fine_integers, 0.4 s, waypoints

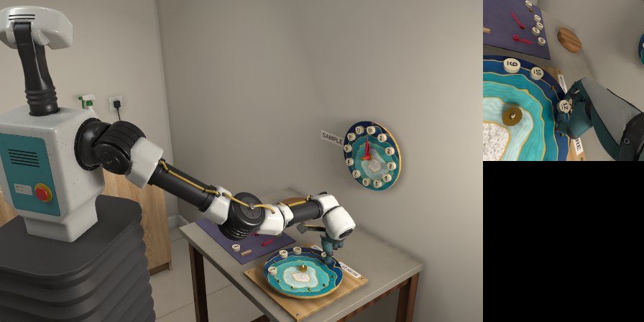R 400 -615 839, 0 0 -100, 96 29 0, 12, tips 17 28 107, 17 65 108, 7 45 63, -10 42 56, -22 42 51. Base. Camera -821 -797 1729, 85 32 -41, 34 -94 -4
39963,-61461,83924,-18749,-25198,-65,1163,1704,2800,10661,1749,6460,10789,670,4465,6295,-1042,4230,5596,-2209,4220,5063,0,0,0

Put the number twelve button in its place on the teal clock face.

39963,-61461,83524,-19001,-25051,-8,0,1754,3653,10321,1904,5509,10358,672,4468,6286,-1064,4251,5586,-2153,4180,5093,8,11,1
